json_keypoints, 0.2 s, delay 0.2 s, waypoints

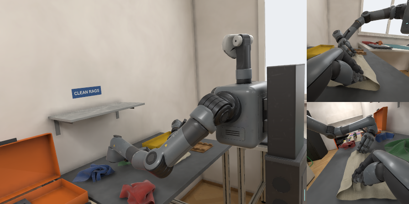R 466 -43 45, -74 30 -60, 28 95 13, 0, tips 15 43 124, 24 49 124, 6 55 127, -13 48 121. L 463 177 40, -66 -42 -63, -23 91 -36, 0, tips 16 -42 124, 24 -55 126, 6 -51 127, -13 -48 121. Base. Camera -297 928 502, 69 -71 -13, -72 -69 -8
{"right": {"points": [554.5, -79.5, 117.6, 463.1, -52.5, 44.1, 468.7, -33.5, 46.7], "thumb": [15.0, 43.4, 124.2], "index": [23.6, 49.1, 124.5], "middle": [5.6, 55.0, 126.6], "ring": [-12.7, 48.0, 120.6]}, "left": {"points": [541.4, 226.9, 115.6, 460.4, 186.0, 36.4, 465.1, 167.9, 43.5], "thumb": [16.1, -41.5, 124.1], "index": [24.1, -54.5, 126.1], "middle": [5.6, -51.1, 126.6], "ring": [-12.6, -48.0, 120.8]}, "base": [0.0, 0.0, 0.000]}

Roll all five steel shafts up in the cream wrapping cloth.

{"right": {"points": [542.5, -80.4, 130.5, 465.1, -53.1, 42.4, 470.3, -34.1, 46.0], "thumb": [21.3, 76.5, 106.8], "index": [21.7, 31.0, 115.8], "middle": [5.6, 40.8, 119.7], "ring": [-12.2, 48.7, 120.5]}, "left": {"points": [529.5, 228.1, 124.7, 462.6, 186.1, 33.9, 466.1, 168.1, 41.8], "thumb": [21.4, -74.8, 107.9], "index": [22.0, -32.2, 116.6], "middle": [5.6, -38.4, 119.3], "ring": [-13.2, -48.6, 121.2]}, "base": [0.0, 0.0, 0.001]}
